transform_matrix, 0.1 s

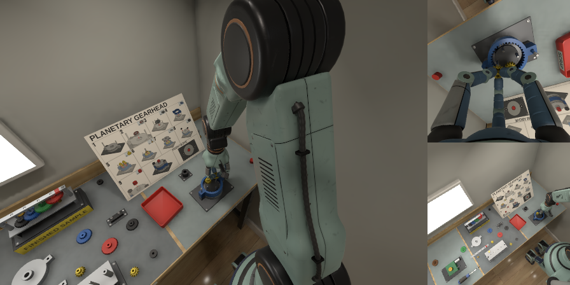R 331 -139 105, 1 -1 -100, 81 59 0, 8, tips 0 -12 146, 9 5 146, -12 6 146. Base. Head -43 46. Camera 32 155 715, 50 -48 -72, -69 -73 0
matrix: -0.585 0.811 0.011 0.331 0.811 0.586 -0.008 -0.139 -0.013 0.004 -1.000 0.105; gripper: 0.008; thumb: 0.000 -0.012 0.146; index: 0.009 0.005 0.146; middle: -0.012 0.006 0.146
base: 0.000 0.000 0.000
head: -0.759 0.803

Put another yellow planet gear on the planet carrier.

matrix: -0.575 0.818 0.010 0.330 0.818 0.575 -0.008 -0.139 -0.013 0.004 -1.000 0.104; gripper: 0.000; thumb: 0.000 -0.002 0.141; index: -0.002 -0.001 0.140; middle: 0.000 -0.003 0.139
head: -0.757 0.803
